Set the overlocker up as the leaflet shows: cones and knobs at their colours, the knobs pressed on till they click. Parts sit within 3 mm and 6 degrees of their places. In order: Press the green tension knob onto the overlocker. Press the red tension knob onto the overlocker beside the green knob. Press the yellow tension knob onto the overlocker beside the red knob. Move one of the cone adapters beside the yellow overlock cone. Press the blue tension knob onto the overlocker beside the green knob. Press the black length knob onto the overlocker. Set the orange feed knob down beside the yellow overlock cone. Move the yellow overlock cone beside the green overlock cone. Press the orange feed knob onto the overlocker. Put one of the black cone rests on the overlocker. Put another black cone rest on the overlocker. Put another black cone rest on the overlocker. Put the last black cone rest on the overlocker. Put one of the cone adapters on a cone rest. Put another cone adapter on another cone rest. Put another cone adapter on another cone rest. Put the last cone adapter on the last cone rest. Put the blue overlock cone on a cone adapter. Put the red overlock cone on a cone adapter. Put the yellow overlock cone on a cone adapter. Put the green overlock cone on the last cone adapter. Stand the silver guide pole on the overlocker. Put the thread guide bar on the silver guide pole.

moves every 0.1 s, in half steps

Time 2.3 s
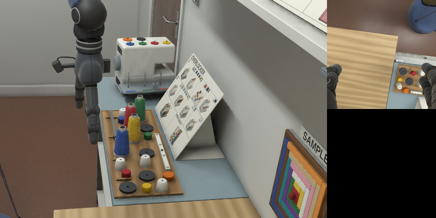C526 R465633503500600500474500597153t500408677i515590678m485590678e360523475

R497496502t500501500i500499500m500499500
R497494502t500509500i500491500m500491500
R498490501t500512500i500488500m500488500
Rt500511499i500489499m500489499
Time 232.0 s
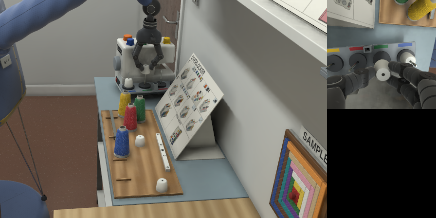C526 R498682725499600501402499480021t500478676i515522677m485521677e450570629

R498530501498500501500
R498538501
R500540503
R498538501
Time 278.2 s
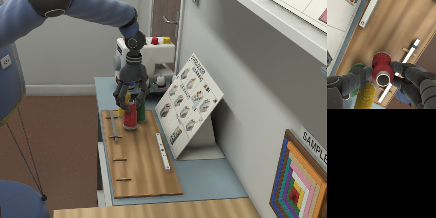C526 R486694651501600500419501441031t500474675i515526677m485527678e428571565

R504410518e476458519
R509402531t500518493i500486496e481456530
R513404546t500518494m500485495e490458546
R519414559t500517494i500487496e500460558
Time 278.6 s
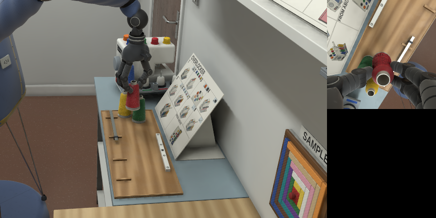C526 R488674656501600500419501441031t500474675i515526678m485527678e423561571

R524428575e513468571
R528442587t500516494i500488496m500486495e523476581
R530458593e530484586
R531472598e533492591
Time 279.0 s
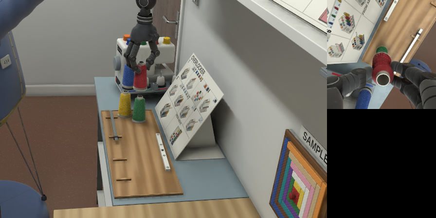C526 R494661674500600500419500441031t500473675i515526677m485527677e427555589

R534484601500500500500e537500593
R534494601e540506593
R533498604e537510593
R533500604e534514595
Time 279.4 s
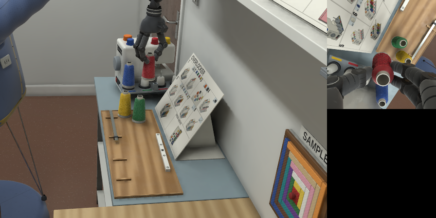C526 R502660695499600499419499441031t500473675i515526677m485527677e434555610

R532500602e531516595
R532502602502502499500e528520597
R534502601
R531506598
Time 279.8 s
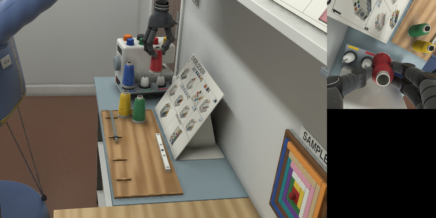C526 R509660714499600500418499442031t500473675i515526677m485527677e440558632

R527508586
R518512565
R510510538
R504504515
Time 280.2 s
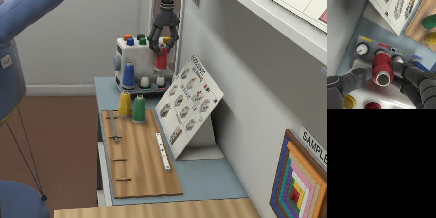C526 R515663731499600500418499442031t500473675i515526677m485527677e443562647

R500498503
hold
Rt500517494
hold
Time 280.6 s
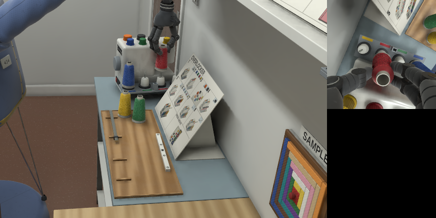C526 R515663732500600500418500442031t500473675i515526677m485527677e443562647

R498500501
R500512500
R499526498
R500534497
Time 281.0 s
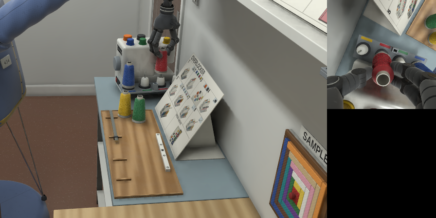C526 R515667731500600500419500442031t500473675i515526677m485527677e444564646

R502536499
R498538501
R497538502
R498534501
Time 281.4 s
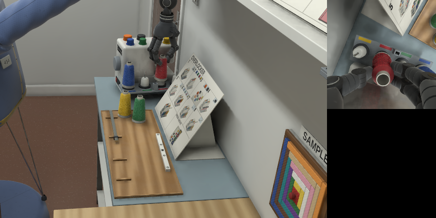C526 R516676731500600500418500442031t500473675i515526677m485527677e448568644

R498532501
R498524501
R497516502
hold
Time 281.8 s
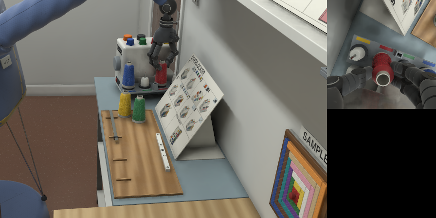C526 R516681731500600500418500442031t500473675i515526677m485527677e450572643

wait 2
R498498501t500509497i500494498m500493498
Rt500499500i500499500m500499500
Rt500498500i500501500m500501500
Rt500498500i500503500m500503500
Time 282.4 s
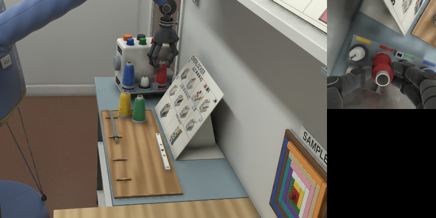C526 R516681731500600500418500442034t500471676i515527678m485528678e450572643

Rt500497500i500504500m500504500
Rt500493500i500509500m500508500
hold
Rt500495500m500504500
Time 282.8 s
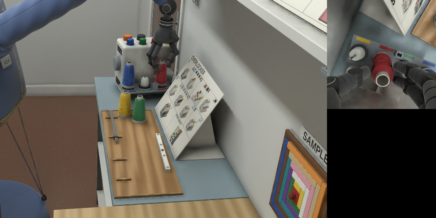C526 R516681731500600500418500442047t500465676i515534678m485535678e450572643

hold
Rt500498501
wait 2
R499490498
R502478493
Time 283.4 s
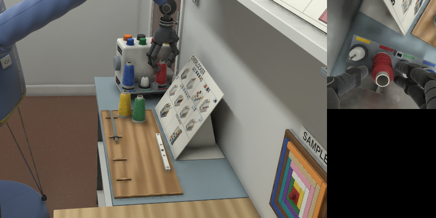C526 R516681731500600500418500442052t500462677i515536678m485536678e450571643

R507472474
R516478446e493486472
R511488423500502500500
R491498411500504500500
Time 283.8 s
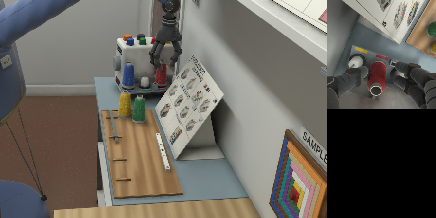C526 R518677722500600500418500442052t500462677i515536678m485536678e448568636

R465506410500506500500
R441510419500506500500
R428512427498506501500
R421512435498506501500e480494416
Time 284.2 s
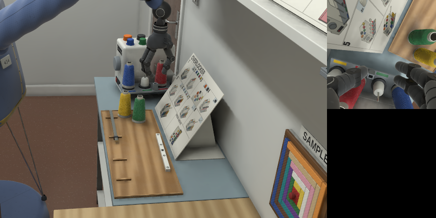C526 R509679704501600501416501446052t500462677i515536678m485536678e445567613

R419512439498508501500
R417512440498508501500
R419514442498506501500
R420514443498506501500
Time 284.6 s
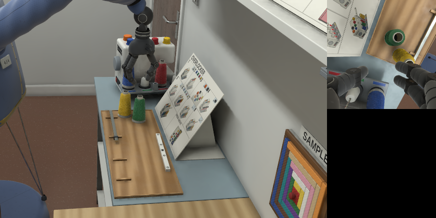C526 R490683688501600500413501451052t500462677i515536678m485536678e440566595

R430510453e479502440
R447506465500504503500e482500458
R467504480
R487502493
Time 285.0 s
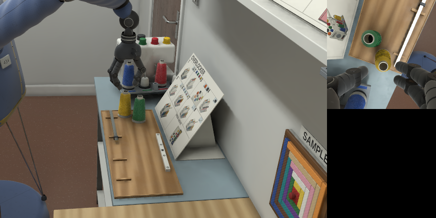C526 R478685680501600500412501453052t500462677i515536678m485536678e435566585

hold
hold
hold
R497516500
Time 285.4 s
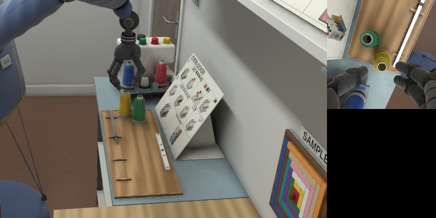C526 R478685680500600500412500453052t500462677i515536678m485536678e435566585

R499536498
R500548500
R500546503
R497538502
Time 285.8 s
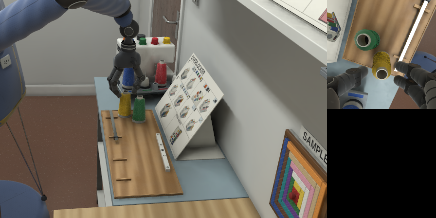C526 R478695680500600500412500453052t500462677i515536678m485536678e440571585

R497526502
R497514502
hold
hold
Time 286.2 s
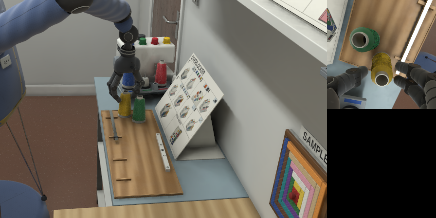C526 R478699680500600500412500453052t500462677i515536678m485536678e441574585

hold
Rt500509500i500492500m500492500
Rt500503499i500498500m500498500
Rt500513496i500491498m500491498
Rt500505500i500496500m500496500
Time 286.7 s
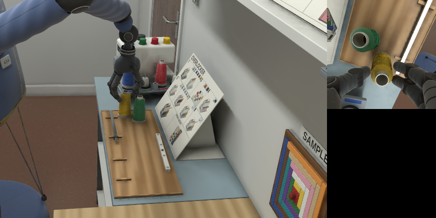C526 R478699680500600500412500453043t500467676i515532678m485532678e441574585

Rt500503501
Rt500499501i500500501m500500501
Rt500512496i500491498m500492498
Rt500523491i500483495m500483495
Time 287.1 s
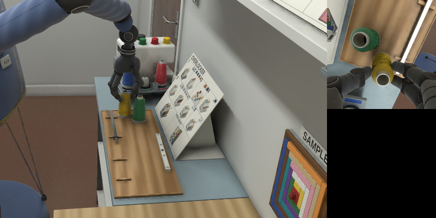C526 R478699680500600500412500453036t500471676i515529678m485529678e441574585

Rt500526489i500479493m500479493
Rt500526490i500478493m500478493
Rt500524490i500480493m500479493
Rt500523491i500481494m500480494
Rt500522492i500482494m500481494
Rt500521492m500482494
R498490501t500521493i500483495
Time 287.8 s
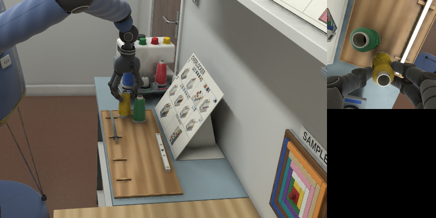C526 R478699680500600500412500453031t500474675i515527677m485527677e441574585

R498474501t500520493m500483495e488484501
R498448501i500484495
R497424502t500519493m500484495
R498408504t500518493i500485495m500485495
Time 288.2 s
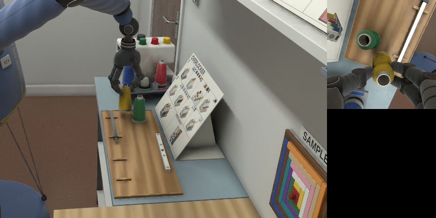C526 R478689680500600500412500453031t500474675i515527677m485527677e437568584

R500400503498498501500t500517494i500486496e461452505
R506396508498492501500m500486496e460448514
R518396516498486501500e467452526
R539412530500484500500e482462545
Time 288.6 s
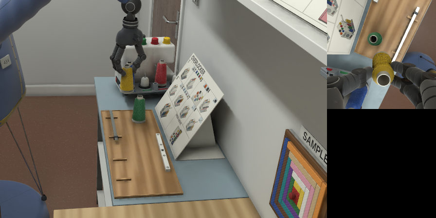C526 R480667681500600500414500448031t500474675i515527678m485527677e428557587

R560432544500480500500t500516495i500487496
R574454552499478498500
R583472557499478498500
R584484558499478498500
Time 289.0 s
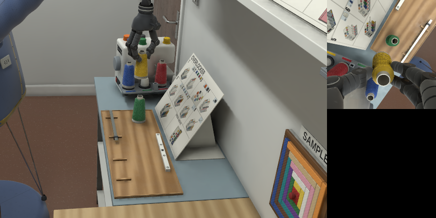C526 R496657691500600500423500436031t500473676i515527678m485527678e430553603

R585486560500478500500t500515495m500487496
R585486560500478497500i500488496m500488496e525504600
R585488560500476497500e522506605
R584486561500476497500t500514495
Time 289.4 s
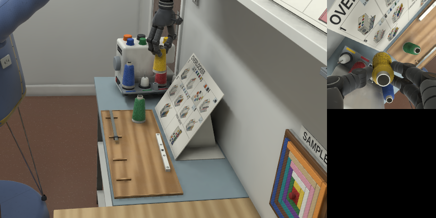C526 R515654703499600500436499423031t500473676i515527677m485527677e435553626

R582488563500478497500
R577488569500480497500
R572490576500482497500
R550492586500484497500
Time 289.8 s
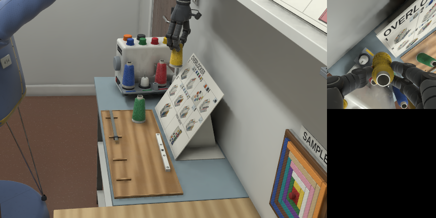C526 R532651717499600500448499414031t500473676i515527677m485527677e439559652

R520494596500488497500
R495512591
R482540570500498497500
R485556542
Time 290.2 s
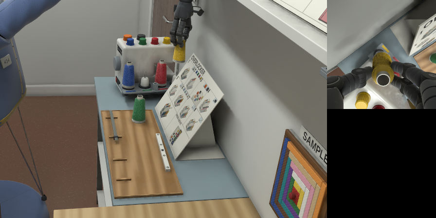C526 R534655736500600499453499412031t500473676i515527677m485527677e440565669

R492554516
R497536502
hold
R496498501
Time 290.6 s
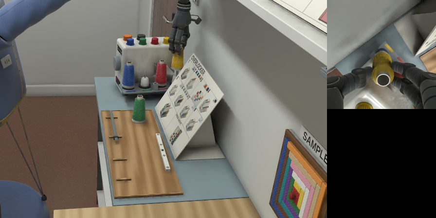C526 R533663738500600500453500412031t500473676i515527677m485527677e443568667

hold
hold
hold
hold
R499498498
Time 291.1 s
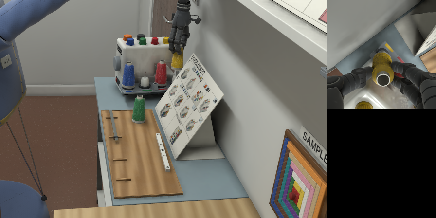C526 R533663738500600500453500412031t500473676i515527677m485527677e443568667

R498498497
hold
hold
hold
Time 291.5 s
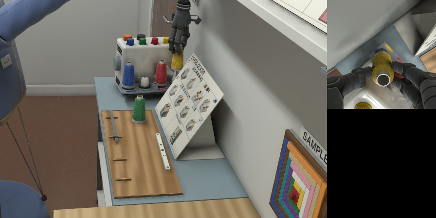C526 R533663737500600500453500412031t500473676i515527677m485527677e443568666

R497516502
R498536501
R500548500
R500546500
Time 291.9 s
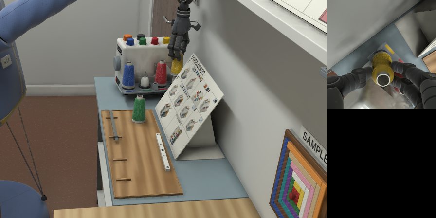C526 R533671737500600500453500412031t500473676i515527677m485527677e446571665

R496546501
R496544501
R498534501
R498522501
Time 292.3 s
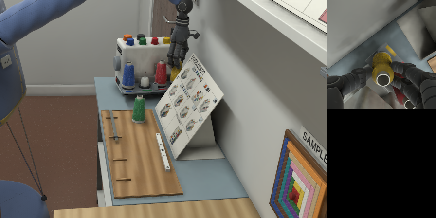C526 R533680738500600500453500412031t500473676i515527677m485527677e449575663

hold
R497500500
Rt500516495m500487497
hold
Rt500512496i500491497m500490497
Rt500504499i500497499m500497499
Rt500499500i500501500m500501500
Rt500498500i500502500m500502500
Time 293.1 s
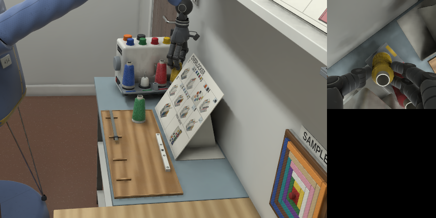C526 R533681737500600500453500412033t500472676i515527677m485527678e450576662

Rt500497500i500503500m500503500
Rt500496500i500504500m500504500
Rt500492500i500508500m500508500
Rm500506500
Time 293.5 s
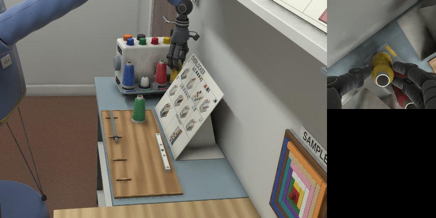C526 R533681737500600500453500412043t500467676i515532677m485532678e450576662

hold
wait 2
Rm500501500
R498494501
R498480501
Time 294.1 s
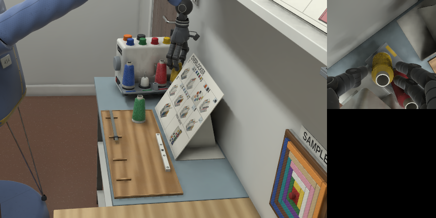C526 R533681737500600500453500412052t500462676i515537677m485536678e450576662

R497464500
R491444492
R485430481
R475428459500502500500
